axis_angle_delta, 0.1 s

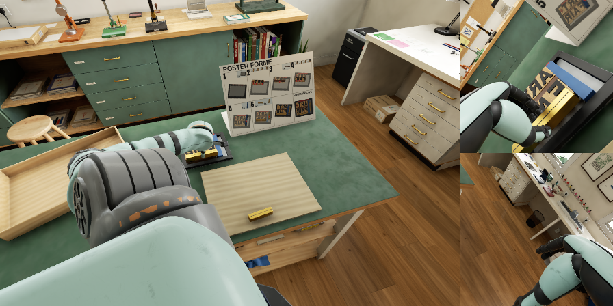R 413 -224 1062, 0 0 -100, 100 0 0, 81, tips 13 -10 103, 18 89 104, 3 90 105. L 213 638 856, -5 1 -100, -22 -98 0, 13, tips 12 -26 104, 17 -52 105, 3 -52 105. Base. Head 61 46. Camera 48 72 1475, 31 61 -73, 88 -48 -3

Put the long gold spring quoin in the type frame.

right rotation: 0.85 -0.52 0.01 0.1
left position: -0.1 0.1 -0.2; rotation: 0.09 -0.38 -0.92 0.8; gripper: 0.0; thumb: 0.0 -1.2 -0.4; index: 0.0 0.8 -0.3; middle: 0.0 0.5 -0.2
base: 0.0 0.0 0.0
